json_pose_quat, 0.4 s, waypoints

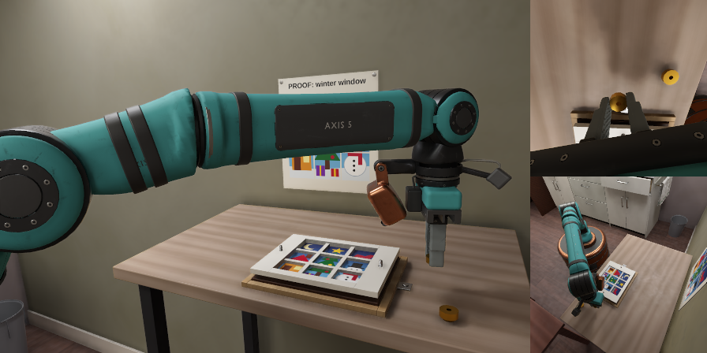R 730 -715 60, 0 0 -100, -99 -17 0, 23. Camera 93 -699 326, 90 39 -20, 39 -92 -6
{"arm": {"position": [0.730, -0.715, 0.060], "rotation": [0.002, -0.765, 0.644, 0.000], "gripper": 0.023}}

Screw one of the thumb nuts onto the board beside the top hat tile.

{"arm": {"position": [0.727, -0.660, 0.077], "rotation": [0.000, -0.846, 0.533, 0.002], "gripper": 0.013}}
